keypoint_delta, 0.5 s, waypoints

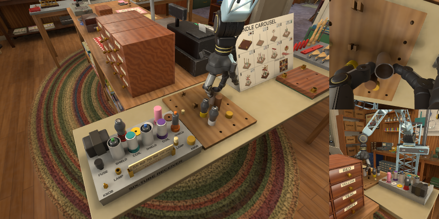R 207 475 631, 0 100 1, 77 -1 64, 35, tips 0 -30 175, 30 116 164, 0 28 177, -30 112 167. Camera 560, -2 68 73, 100 3 0

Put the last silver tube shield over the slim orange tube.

R498458498511499509488500490t500519494i500485510m500473490r500496503
